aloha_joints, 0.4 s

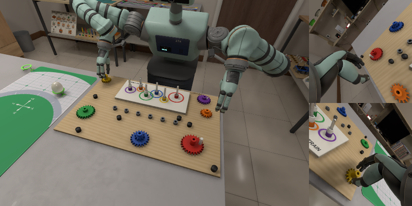R joints 166 105 -135 145 -136 76 -125, 492 -257 46, 0 0 -100, 100 -1 0, 29, tips 13 18 105, 20 60 106, 6 60 106. L joints 90 73 -30 107 105 -115 85, 638 254 126, 0 0 -100, -100 0 0, 29, tips 13 -19 104, 20 -60 105, 5 -60 105. Torso joints 38. Base. Camera 1075 151 482, -71 -19 -67, -29 96 3
[1.566, 1.282, -0.527, 1.872, 1.835, -2.008, 1.488, 0.35, 0.013, -0.019, 0.104, 0.020, -0.060, 0.105, 0.005, -0.060, 0.105, 2.902, 1.826, -2.363, 2.524, -2.372, 1.321, -2.179, 0.36, 0.013, 0.018, 0.105, 0.020, 0.060, 0.106, 0.006, 0.060, 0.106, 0.038, 0.000, 0.000, 0.000]

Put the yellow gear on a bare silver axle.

[1.568, 1.282, -0.527, 1.872, 1.837, -2.009, 1.489, 0.35, 0.013, -0.019, 0.104, 0.019, -0.060, 0.106, 0.005, -0.060, 0.106, 2.980, 1.810, -2.483, 2.523, -2.397, 1.284, -2.141, 0.36, 0.013, 0.019, 0.105, 0.020, 0.060, 0.106, 0.006, 0.060, 0.105, 0.037, 0.000, 0.000, 0.000]
